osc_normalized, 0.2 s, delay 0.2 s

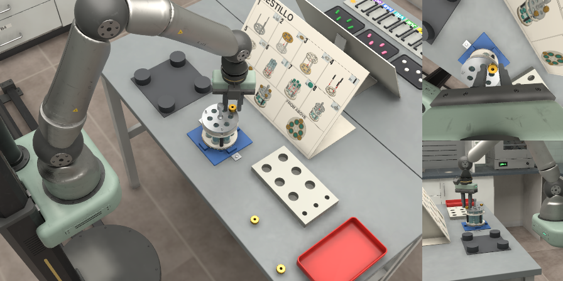R 492 -102 969, 0 0 -100, 80 -60 0, 26. Base. Camera -67 -767 2004, 35 47 -81, 81 -59 0

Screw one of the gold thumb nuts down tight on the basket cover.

[-0.002, -0.002, -0.004, -0.001, 0.000, 0.408, 0.71, 0.000, 0.000, 0.000]
